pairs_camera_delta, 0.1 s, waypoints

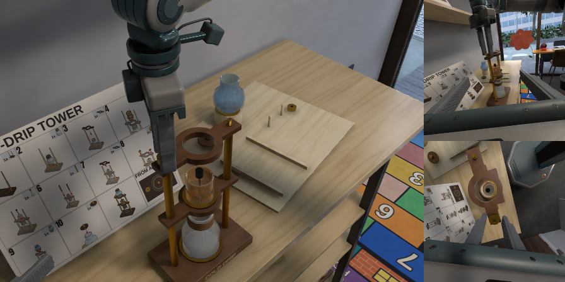R -75 22 684, 0 75 67, 30 63 -71, 38. L -159 187 539, 46 -51 73, 89 31 -34, 128. Camera 1611, 1 -75 -67

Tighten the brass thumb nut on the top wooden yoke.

R: position x=+1 y=+0 z=+0 rotation rx=+0.0 ry=-0.3 rz=-0.4 grip=-38 | L: position x=+0 y=+0 z=+1 rotation rx=-0.7 ry=-0.2 rz=+0.4
